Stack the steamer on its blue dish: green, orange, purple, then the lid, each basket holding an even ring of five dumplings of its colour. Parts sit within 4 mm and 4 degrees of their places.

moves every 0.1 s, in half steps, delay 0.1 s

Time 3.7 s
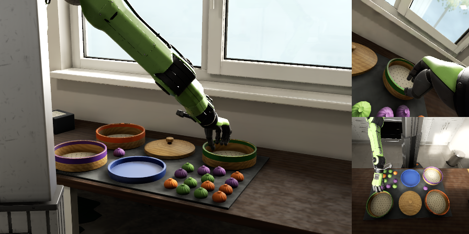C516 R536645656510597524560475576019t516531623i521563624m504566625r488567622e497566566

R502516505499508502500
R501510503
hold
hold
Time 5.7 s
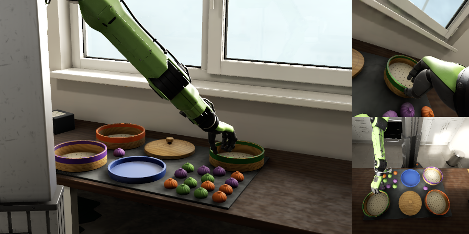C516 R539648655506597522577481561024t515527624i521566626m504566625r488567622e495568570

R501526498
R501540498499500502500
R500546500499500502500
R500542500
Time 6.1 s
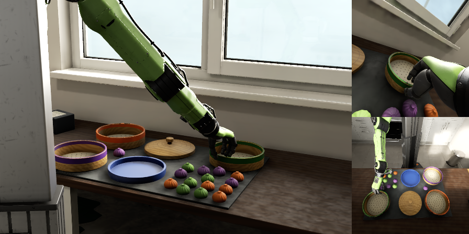C516 R539655655505597522576482562024t515527624i521566626m504566625r488567622e490571575

R500530500t500504500i500495500m500496500r500495500
R500518500500500500500t500505500i500494500m500495500
R500510500i500494500m500495500r500495500
Rt500504500i500493500m500495500r500494500
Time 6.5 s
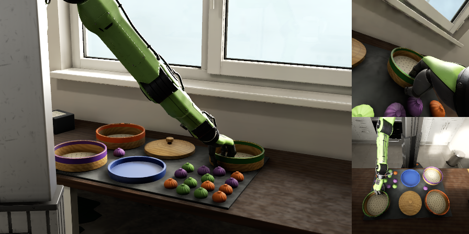C516 R539660655504597522576483562015t515532624i521561626m504562625r488563622e488573580

Rt500504500i500494500m500495500
Rt500504500i500493499m500495500r500500499
Rt500504500i500494499m500495500
Rt500499500m500495500r500502500
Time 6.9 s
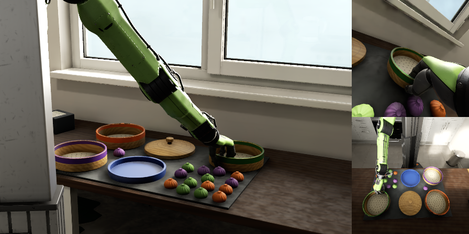C516 R539660655504597522576483562006t515535625i521554625m504556625r487560622e488573580

Ri500499500m500495500
Rt500506498i500497499m500499499
Rt501513496i499495498r500498499
Rt501513496
Rt501511497m500498499
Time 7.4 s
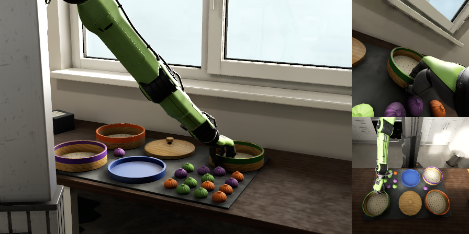C516 R539660655504598522576483562003t515536624i521552625m504555625r487560621e488573580

Ri500494497m500497498
hold
Ri500493497
R501492498501496498500
R503484495504492497500t501511497
R507476490506488497500
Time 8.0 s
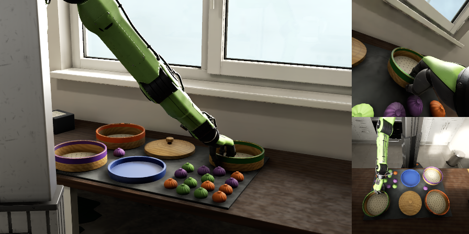C516 R540659655505597523574481564002t515537624i521553625m504555625r487560621e489572578

R506470489509482496500i499492497
R499466493513474493500t501511496i499491497m500496499
R493466496514468491500t501512495i499490496
R485468499514466491500t501512496i499488496
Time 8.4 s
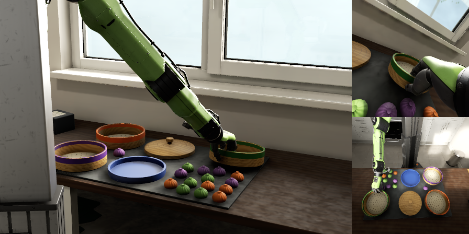C516 R540653653505595530564474572002t516537624i521554626m504554625r487560621e492570572

R479470501512466490500
R472474497512464490500i499490496m501497498
R466476491512464490500
R456482481512464495500
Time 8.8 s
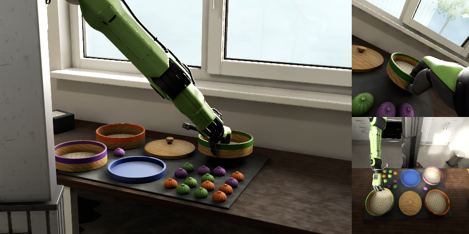C516 R535647653502592538543465583002t515536624i521553626m504554625r487560621e496567566

R443488470509464496500
R431496459507464499500
R423498453504466500500
R418500450502470501500
